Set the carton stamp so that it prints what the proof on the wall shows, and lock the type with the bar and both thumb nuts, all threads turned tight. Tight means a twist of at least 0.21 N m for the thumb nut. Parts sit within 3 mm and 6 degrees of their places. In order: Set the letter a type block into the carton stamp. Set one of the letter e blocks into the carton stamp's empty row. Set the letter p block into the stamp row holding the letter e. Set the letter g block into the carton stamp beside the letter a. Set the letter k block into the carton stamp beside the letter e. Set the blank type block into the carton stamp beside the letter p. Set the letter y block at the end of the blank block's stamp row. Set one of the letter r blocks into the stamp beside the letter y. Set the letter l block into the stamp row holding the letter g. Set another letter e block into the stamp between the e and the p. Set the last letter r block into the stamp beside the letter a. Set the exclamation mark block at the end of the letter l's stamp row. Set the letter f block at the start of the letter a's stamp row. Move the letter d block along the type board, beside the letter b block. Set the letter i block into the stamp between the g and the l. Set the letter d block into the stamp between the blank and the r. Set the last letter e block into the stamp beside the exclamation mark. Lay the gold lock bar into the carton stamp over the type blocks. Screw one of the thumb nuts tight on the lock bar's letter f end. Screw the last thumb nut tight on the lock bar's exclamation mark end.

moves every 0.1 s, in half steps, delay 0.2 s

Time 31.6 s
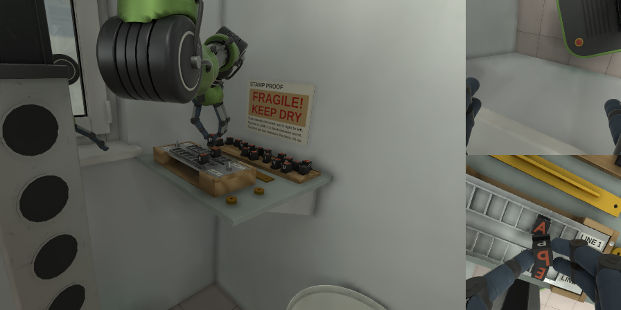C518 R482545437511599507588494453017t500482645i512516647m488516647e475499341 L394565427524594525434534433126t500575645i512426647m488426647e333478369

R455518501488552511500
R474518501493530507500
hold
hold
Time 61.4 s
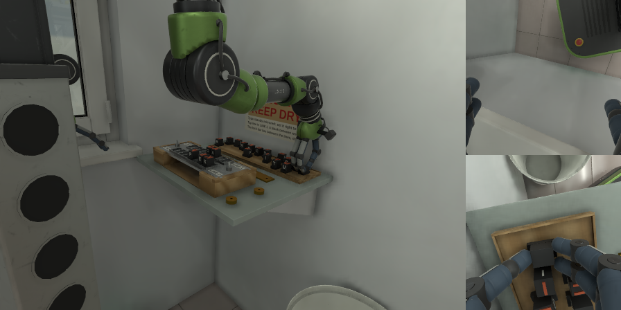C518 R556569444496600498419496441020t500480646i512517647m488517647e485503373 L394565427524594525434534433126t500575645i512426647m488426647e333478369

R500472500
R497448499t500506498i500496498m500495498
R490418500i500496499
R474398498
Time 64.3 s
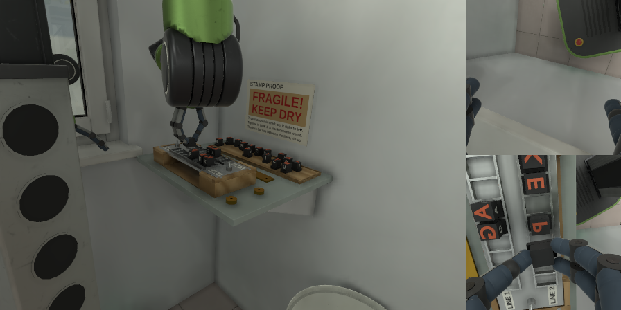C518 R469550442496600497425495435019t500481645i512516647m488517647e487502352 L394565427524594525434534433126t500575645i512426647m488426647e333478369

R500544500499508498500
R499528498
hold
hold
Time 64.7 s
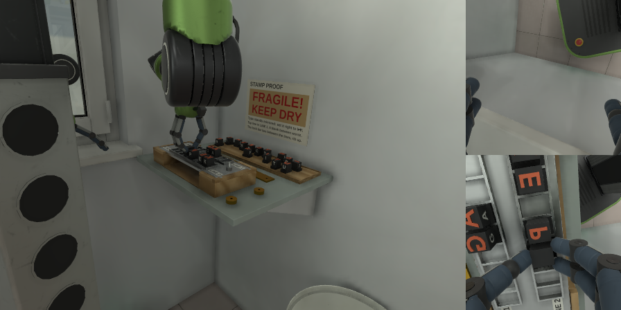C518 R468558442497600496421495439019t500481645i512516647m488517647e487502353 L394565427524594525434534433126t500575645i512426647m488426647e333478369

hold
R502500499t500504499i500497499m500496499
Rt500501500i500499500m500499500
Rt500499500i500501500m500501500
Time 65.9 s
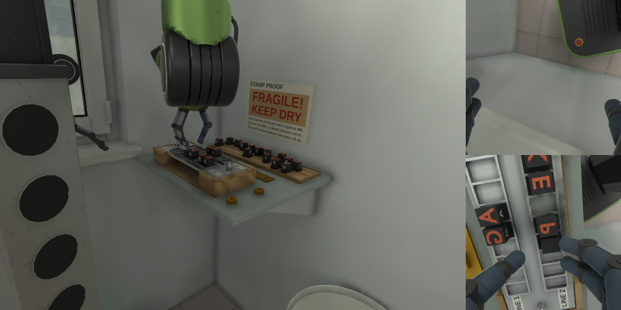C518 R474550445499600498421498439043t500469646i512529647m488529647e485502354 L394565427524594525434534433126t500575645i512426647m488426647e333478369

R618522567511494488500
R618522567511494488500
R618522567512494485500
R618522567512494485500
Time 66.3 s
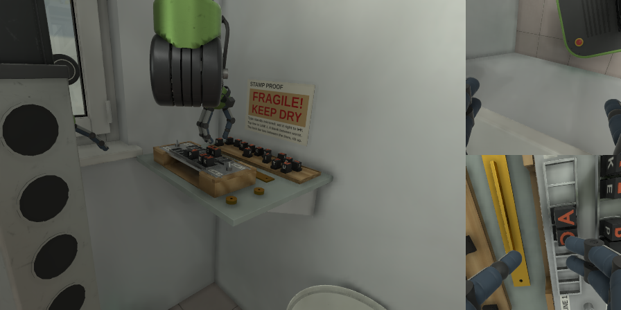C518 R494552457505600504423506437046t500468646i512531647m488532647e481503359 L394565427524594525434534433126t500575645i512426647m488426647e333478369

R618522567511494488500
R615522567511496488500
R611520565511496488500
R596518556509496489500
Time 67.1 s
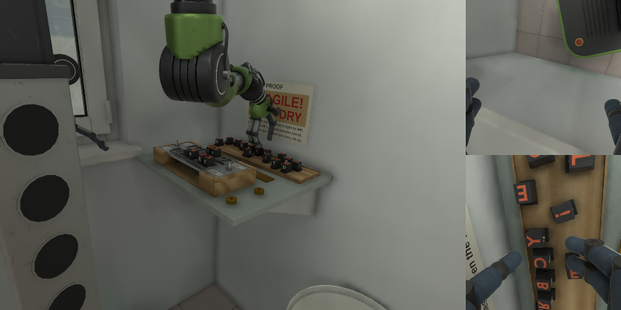C518 R530559478517597515428522434046t500468646i512531647m488532647e483503376 L394565428524594525434534433126t500575645i512426647m488426647e333478369

hold
hold
hold
hold
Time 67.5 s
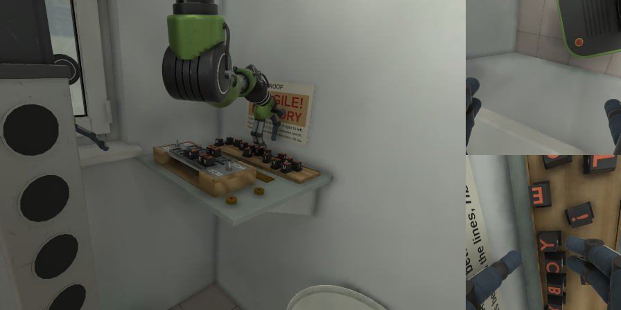C518 R532559479517597516429524434046t500468646i512531647m488532647e483503377 L394565427524594525434534433126t500575645i512426647m488426647e333478369

R500518500t500505500i500494500m500494500
R499536498
R499550498t500506500i500494500m500494500
R499548498500498500500t500506500i500494500m500494500
R499534498t500506500i500494500m500494500
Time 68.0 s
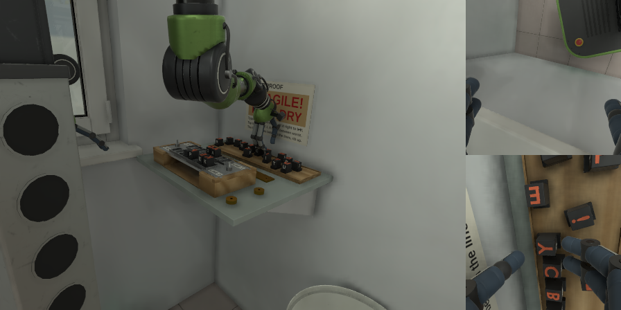C518 R532564479517597516429524434036t500473646i512526647m488526647e483503377 L394565427524594525434534433126t500575645i512426647m488426647e333478369

Rt500506500i500494500m500493500
Rt500506500i500494500m500493500
Rt500506500i500494500m500493500
Rt500501500i500494500m500493500
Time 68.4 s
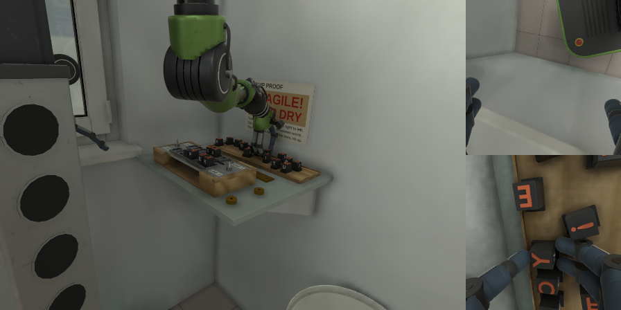C518 R531568479517597516429524433023t500480646i512520647m488519647e484503378 L394565427524594525434534433126t500575645i512426647m488426647e333478369

Rt500503498i500497498m500497498
R500498500t500506498i500496498m500496498
R500492500i500498498
R500472500i500497499
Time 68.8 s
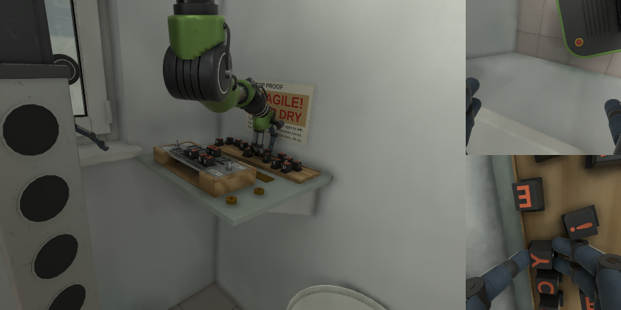C518 R531568479517597516429523433021t500480646i512518647m488518647e484503378 L394565427524594525434534433126t500575645i512426647m488426647e333478369

R499446498
R489414495
R474394491
R440406480500502500500
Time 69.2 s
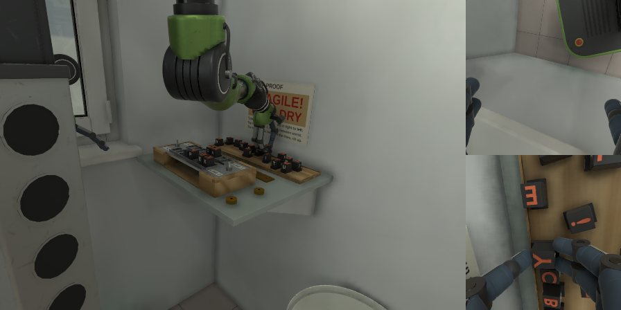C518 R531561479517597516429524433020t500481646i512519647m488518647e483503376 L394565428524594525434534433126t500575645i512426647m488426647e333478369

R408434471
R382468462
R373486458
R370494458498502501500
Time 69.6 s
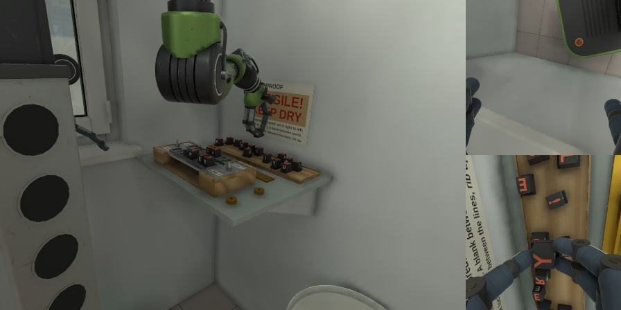C518 R517548475518597516429524434020t500481646i512519647m488518647e481503369 L394565427524594525434534433126t500575645i512426647m488426647e333478369

R370498458
R369498461
R368500459499502503500
R368500459
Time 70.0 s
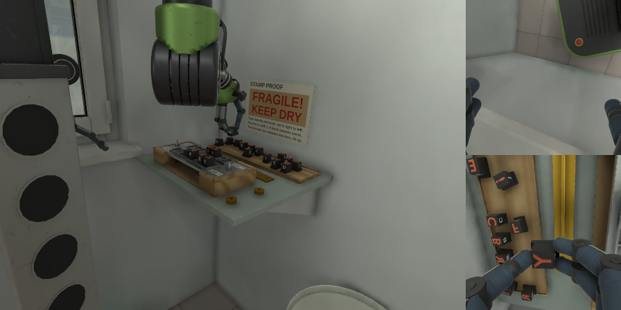C518 R494547467518597515428524435020t500481646i512519647m488518647e481503362 L394565427524594525434534433126t500575645i512426647m488426647e333478369

R368500459
R371500459498502501500
R375502462
R397512469
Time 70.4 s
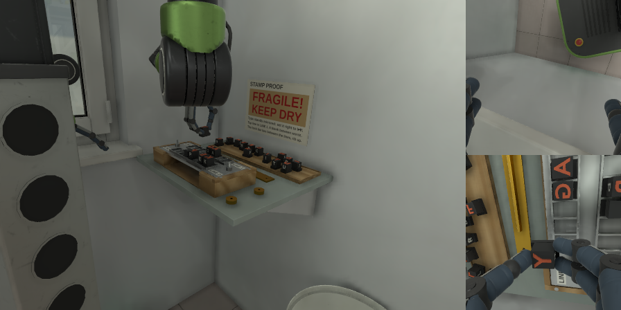C518 R472546460518597516427524435020t500481646i512519647m488518647e484503361 L394565427524594525434534433126t500575645i512426647m488426647e333478369

R425520478
R459520486
hold
hold
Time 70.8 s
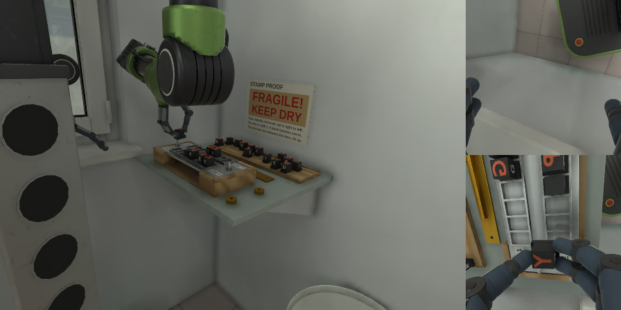C518 R457549456518597515427523436020t500481646i512519647m488518647e483503365 L394565427524594525434534433126t500575645i512426647m488426647e333478369

R500500500499500503500
hold
hold
R500522500496500505500
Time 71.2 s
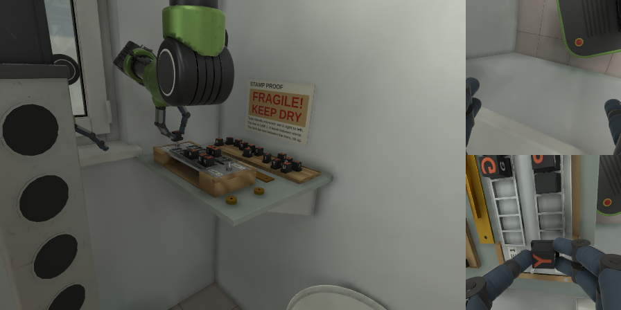C518 R456549455517597515427522436020t500481646i512519647m488518647e483503365 L394565427524594525434534433126t500575645i512426647m488426647e333478369

R501542502493500507500
R503552501493498507500
R503544501495498506500
R502526499
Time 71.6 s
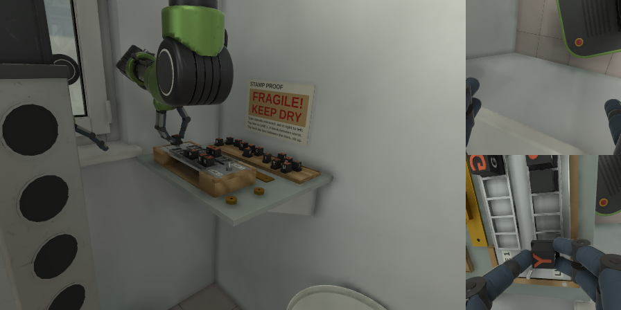C518 R456555456514598512426518435020t500481646i512519647m488518647e483503365 L394565427524594525434534433126t500575645i512426647m488426647e333478369

R502512499
Rt500503499i500495499m500494498
hold
hold
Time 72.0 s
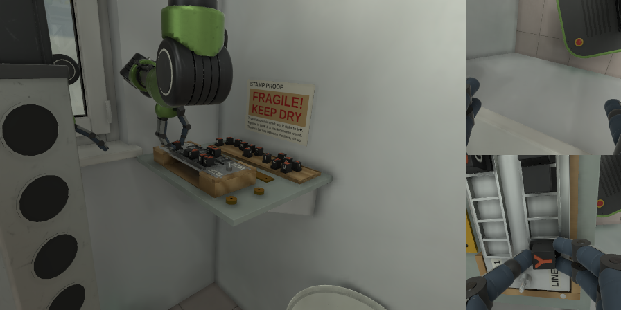C518 R456558456512599511427516434019t500482646i512519647m488518647e483503365 L394565427524594525434534433126t500575645i512426647m488426647e333478369

R500500500t500503499i500497499m500496499
R500502500t500501500i500499500m500499500
R500500500t500499500i500501500m500501500
R502494499t500498500i500503500m500503500
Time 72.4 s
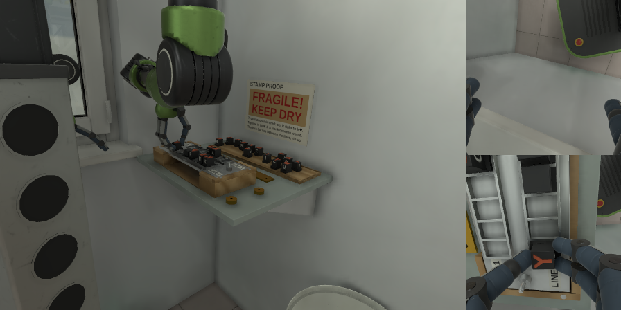C518 R456558456512599511427516434020t500481646i512518647m488518647e483503365 L394565427524594525434534433126t500575645i512426647m488426647e333478369

R502478499t500497500i500504500m500504500
R504458502t500496500i500505500m500505500
R513446520499500503500t500489500i500511500m500511500
R525446541498500504500
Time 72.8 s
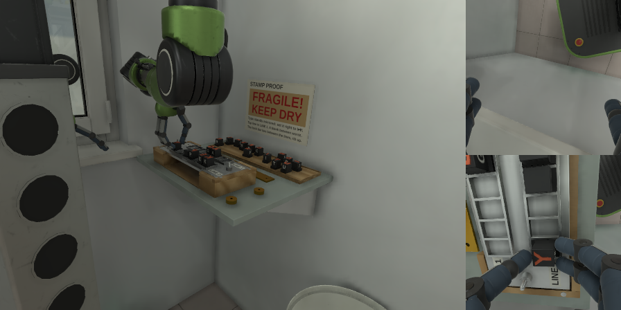C518 R456555456512599511427516434027t500478646i512522647m488522647e483503365 L394565427524594525434534433126t500575645i512426647m488426647e333478369

R542470568496500505500
R553496589495500506500
R561514604493500507500
R563520607493500507500
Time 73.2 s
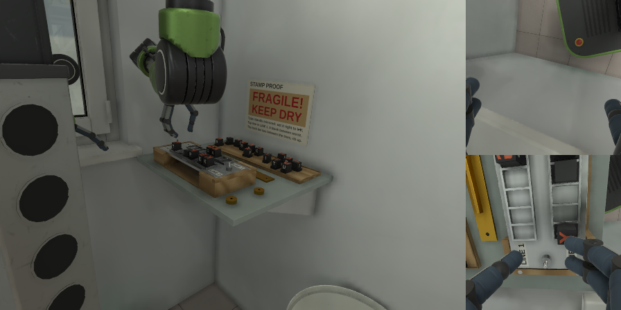C518 R462549466509599508426512434045t500469646i512531647m488531647e479503371 L394565427524594525434534433126t500575645i512426647m488426647e333478369

R563520607493500507500
R564522604494500509500
R564520604496500508500
R564520604496500508500
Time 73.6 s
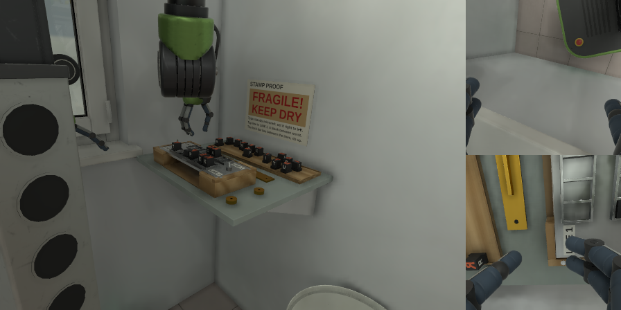C518 R473553485504600503426505433046t500468646i512531647m488531647e476501387 L394565428524594525434534433126t500575645i512426647m488426647e333478369

R561520604495500506500
R559518598495500506500
R549516583495500506500
R539510561
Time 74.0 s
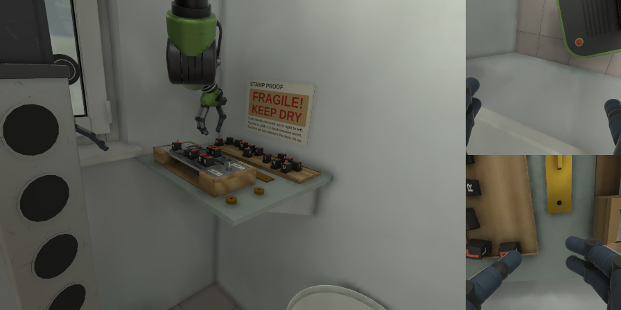C518 R483557503499600499425499433046t500468646i512531647m488531647e478495406 L394565428524594525434534433126t500575645i512426647m488426647e333478369

R522506533499500503500
R509500513
hold
hold
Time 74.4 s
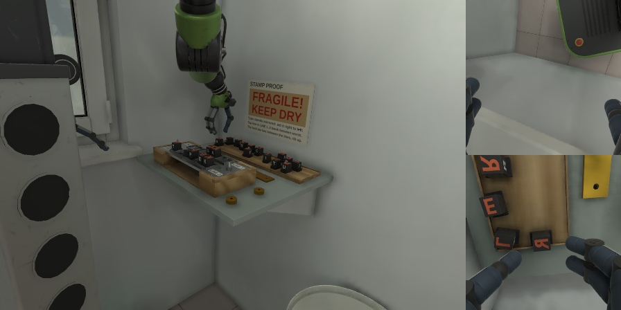C518 R488559511497600497426496433046t500468646i512531647m488531647e479491416 L394565428524594525434534433126t500575645i512426647m488426647e333478369

hold
R501518497500502500500t500505500i500495500m500495500
R501536497t500506500i500494500m500494500
R501550497500504500500i500494500
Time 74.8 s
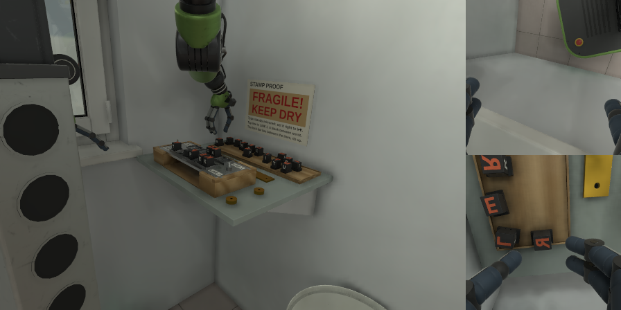C518 R488559511497600497425496434045t500469646i512531647m488531647e479490416 L394565428524594525434534433126t500575645i512426647m488426647e333478369

R502548499t500506500i500494500m500494500
R501532497t500506500i500494500m500494500
R501514497t500506500i500494500m500494500
Rt500506500i500494500m500494500
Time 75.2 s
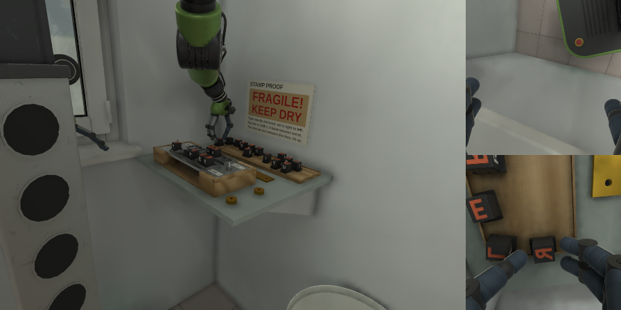C518 R488567511497600497424496435030t500477646i512523647m488523647e479489418 L394565428524594525434534433126t500575645i512426647m488426647e333478369

Rt500506500i500494500m500494500
Rt500506500i500494500m500494500
Rt500502499i500498499m500498499
Rt500505498i500496498m500496498
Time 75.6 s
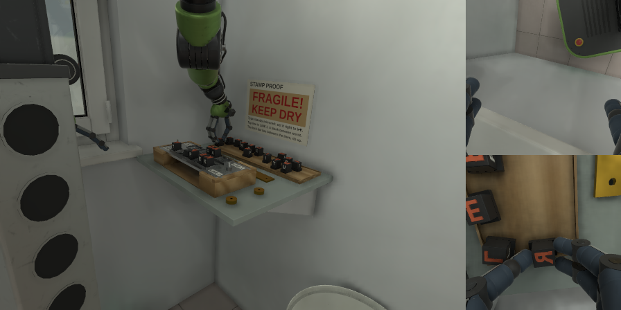C518 R488568511497600497424496435020t500482646i512518648m488518648e479489418 L394565428524594525434534433126t500575645i512426647m488426647e333478369

R501492497
R501470497t500506498i500495499m500495499
R501444497i500495499m500495499
R497414488
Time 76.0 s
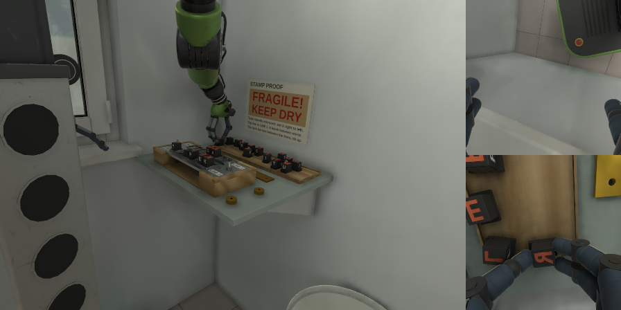C518 R488566511497600497424496435019t500482646i512518647m488518647e479489418 L394565428524594525434534433126t500575645i512426647m488426647e333478369

R489396473
R474408440
R460434409
R449466385498500501500
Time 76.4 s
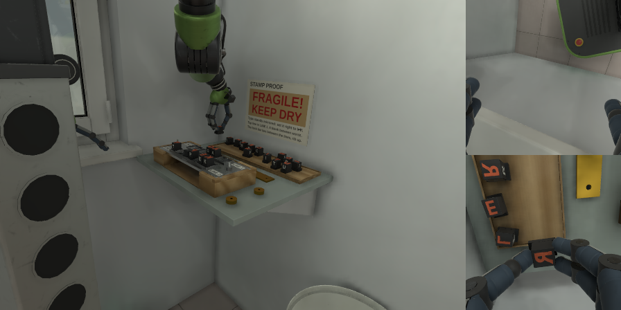C518 R486551508497600498424497435019t500482646i512518647m488518647e479493411 L394565428524594525434534433126t500575645i512426647m488426647e333478369

R445484376
R443494374
R442498372
R443500374498498501500
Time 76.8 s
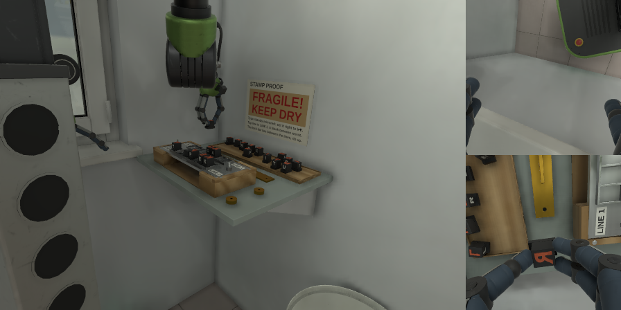C518 R477546488497600498424496435019t500482646i512518647m488518647e477500392 L394565427524594525434534433126t500575645i512426647m488426647e333478369

R443500374
R443500374
R447502379497500502500
R457512401
